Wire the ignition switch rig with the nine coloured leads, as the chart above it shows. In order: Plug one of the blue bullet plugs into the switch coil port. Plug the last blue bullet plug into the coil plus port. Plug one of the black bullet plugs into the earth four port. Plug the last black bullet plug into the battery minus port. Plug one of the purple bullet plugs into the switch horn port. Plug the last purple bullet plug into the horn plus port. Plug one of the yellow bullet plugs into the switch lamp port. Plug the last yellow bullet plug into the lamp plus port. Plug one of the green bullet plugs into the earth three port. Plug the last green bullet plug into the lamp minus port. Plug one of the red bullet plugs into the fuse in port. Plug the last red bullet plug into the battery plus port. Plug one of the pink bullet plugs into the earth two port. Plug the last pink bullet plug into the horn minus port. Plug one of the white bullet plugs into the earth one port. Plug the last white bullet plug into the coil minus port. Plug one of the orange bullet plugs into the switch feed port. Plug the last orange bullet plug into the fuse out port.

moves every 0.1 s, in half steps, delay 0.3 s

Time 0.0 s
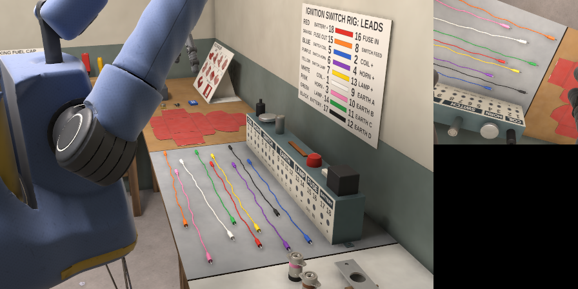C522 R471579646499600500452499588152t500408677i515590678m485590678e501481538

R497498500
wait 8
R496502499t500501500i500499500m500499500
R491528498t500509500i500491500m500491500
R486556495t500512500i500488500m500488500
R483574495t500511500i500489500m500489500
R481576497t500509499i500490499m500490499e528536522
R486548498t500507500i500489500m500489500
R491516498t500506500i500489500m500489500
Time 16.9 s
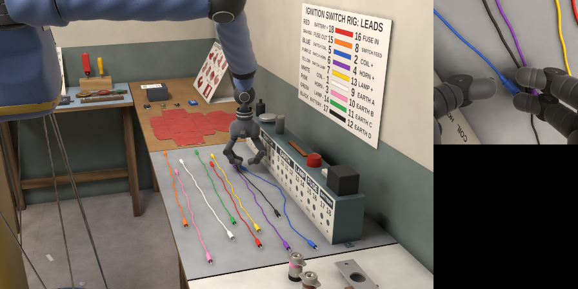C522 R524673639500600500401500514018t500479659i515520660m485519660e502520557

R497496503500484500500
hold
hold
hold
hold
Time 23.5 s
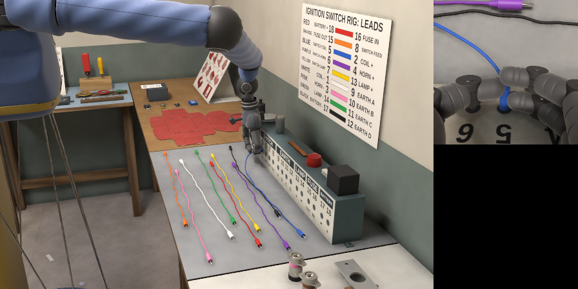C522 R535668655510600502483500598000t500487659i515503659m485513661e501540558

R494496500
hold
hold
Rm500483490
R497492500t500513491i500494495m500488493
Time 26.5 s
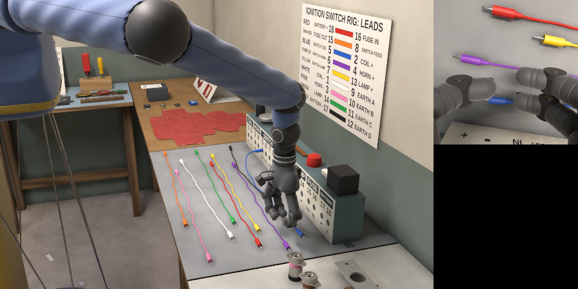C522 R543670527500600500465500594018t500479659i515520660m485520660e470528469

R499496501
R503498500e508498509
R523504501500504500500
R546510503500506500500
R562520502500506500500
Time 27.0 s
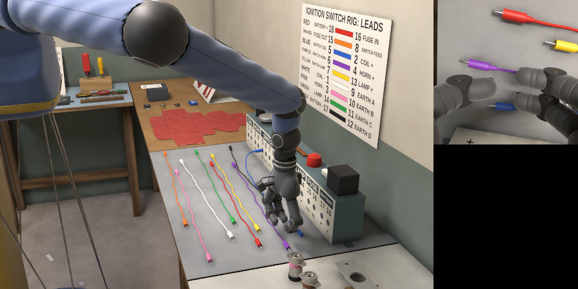C522 R543670526500600500464500593018t500479659i515520660m485520660e469528468

R567526500500508500500
R541534502
R508536500499502499500
R478522494
R463504494e488504481
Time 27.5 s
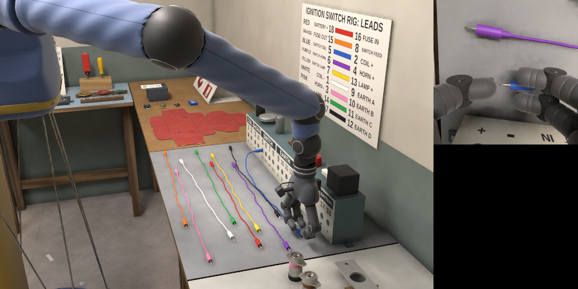C522 R557676526499600500469499595018t500479659i515520660m485520660e476531478

R470496495e489496485
R486496498
hold
hold
hold
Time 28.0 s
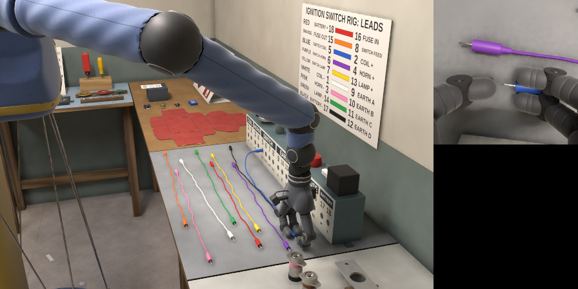C522 R552680524500600500469500595018t500479659i515520660m485520660e475534477

hold
hold
R499496499
hold
R497496500
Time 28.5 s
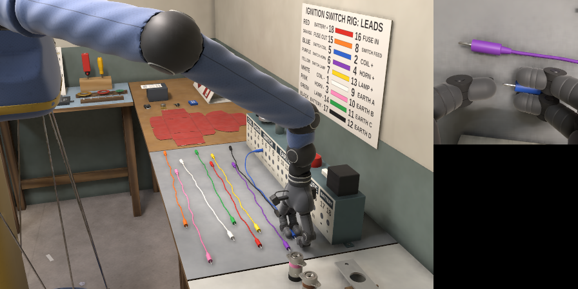C522 R552681524500600500469500595018t500479659i515520660m485520660e475533477

hold
hold
hold
R497478503500510500500
R496460507500524500500
R495462512499546499500
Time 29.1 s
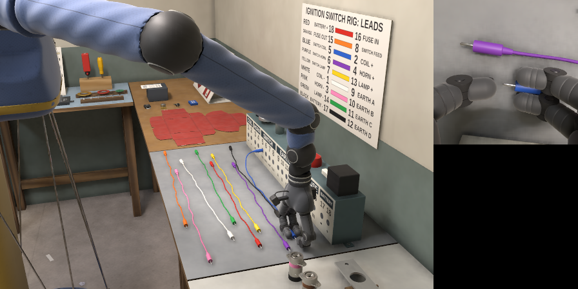C522 R552681524500600500469500595018t500479659i515520660m485520660e475533477

R494478516499566499500
R493490517500578500500e500518503
R493492517500580500500e502518504
R493492517500580500500e500520503
R493494517500580500500e496520502
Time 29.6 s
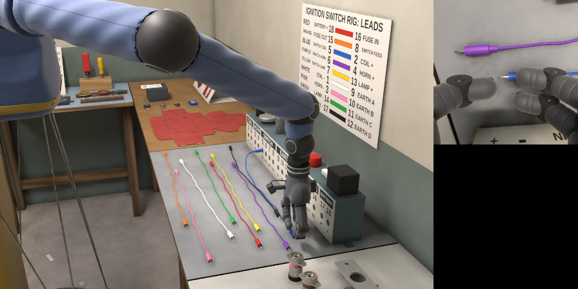C522 R552674526500600499501501600018t500479659i515520660m485520660e474533474

R493492517500580500500e499520504
R491492519500578500500e500522506
R494494519500570497500e500518503
R492496515499562499500
R495494509500546500500
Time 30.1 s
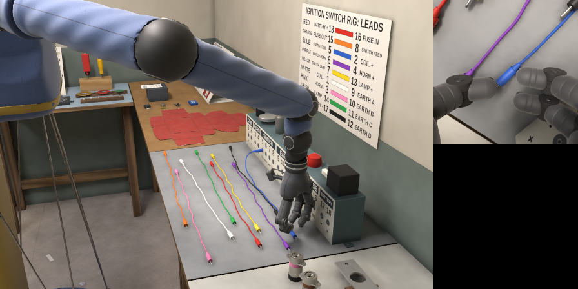C522 R551673530500600500568500573018t500479659i515520660m485520660e473537474

R496494507500528500500
R499496504500512500500
hold
R497496500
hold
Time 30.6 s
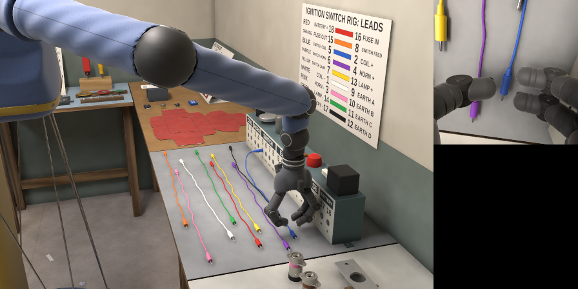C522 R550673533500600500595500532018t500479659i515520660m485520660e472540474

R497498500500502500500
R499512504500512500500
R500526506501520499500
R500532506501516499500
R500528503499508499500t500506500i500496500m500496500
R499516501t500507500i500495500m500495500
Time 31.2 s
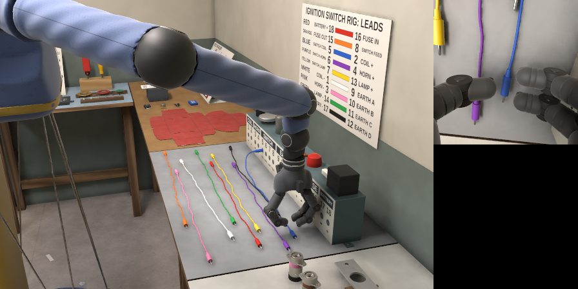C522 R550674534500600500596500527018t500479659i515520660m485520660e473541474

Ri500495500m500495500
Rt500504500i500495500m500495500
Rt500503500i500495500m500495500
Rt500503500i500495500m500495500
Rt500499500i500495500m500500499
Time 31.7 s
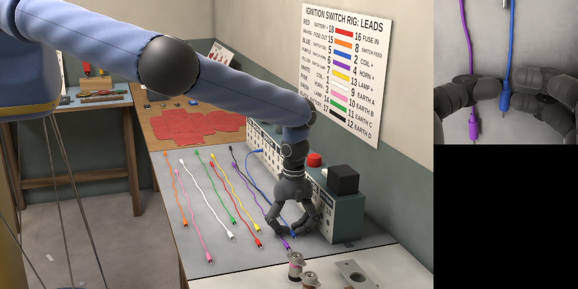C522 R550680534500600499598500520008t500485659i515516660m485516660e473545476

Rt500498499i500494499m500501499
Ri500494499
Ri500494499
Ri500495500
Rt500504498i500498498m500498499
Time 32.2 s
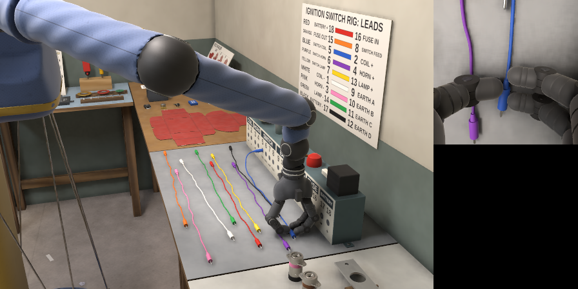C522 R550680534500600499598500520004t500485659i515510661m485513660e473545476

R497492503m500497499
R496470504500498500500
R494444513500492500500t500504499i500498499e501474496
R487420539500476500500t500504498m500496499e507462501
R479414569500460500500t500505498i500497499m500496498e518460513
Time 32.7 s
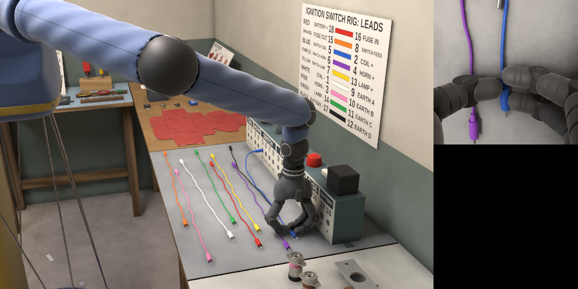C522 R550680534500600499598500520002t500485658i515506660m485514660e473544476

R473434596497456500500m500495498
R470460615497458500500t500506497i500496498
R468484624499462501500t500506497m500494498
R466494625499464501500t500507496i500495497m500494497e542504570
R466498625497466500500m500493497e543504575
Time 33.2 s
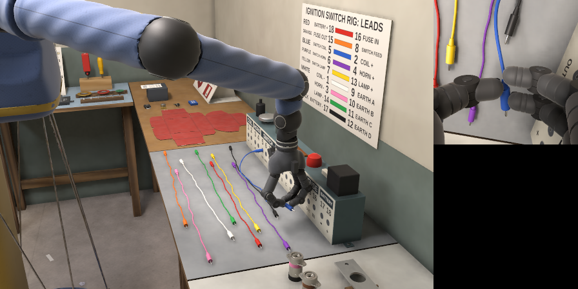C522 R546662550502600499589499546001t500486659i515506660m485514660e477535480

R466496628499466499500t500508496i500494497e543506581
R465496627500466500500m500492496e539510580
R468494624500468500500e538506584
R466496625500468500500t500509495e537508591
R466498625500468500500i500494496e534508594
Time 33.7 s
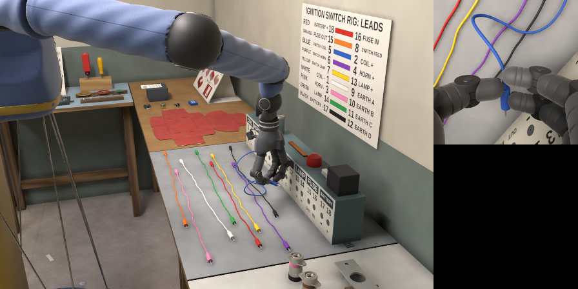C522 R538661580502600498571500570001t500486659i515505660m485514661e486536495

R466498625500466500500i500493496m500491496e531508600
R466496625500466497500t500511494i500492495m500490495e527506599
R466496625500468497500m500489495
R466498625501468499500t500511493i500491495m500489494
R468498624500466500500t500512493m500488494e515506604
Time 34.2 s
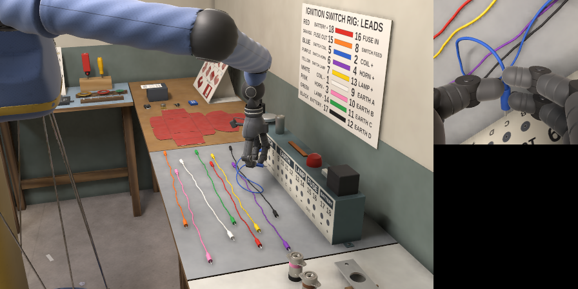C522 R530661613503600498546500589000t500487659i515506660m485514661e496537520

R465498624500466500500t500512492i500490494e512502613
R466496625500466497500t500513492m500487493e508500614
R466498625500466497500
R469496625501468499500
R470500621501468499500
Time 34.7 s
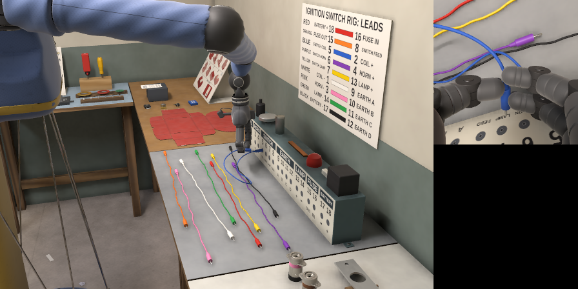C522 R522661646504600499517500598000t500487659i515505660m485514661e501538548

R486512606501470499500e488510604
R506526586501476499500t500514491i500489493e485510589
R522528560501484499500t500516490i500488493m500485492e487512566
R526524534501490499500t500516489i500488492e490518542
R519512514503494497500t500517489i500488492m500484491
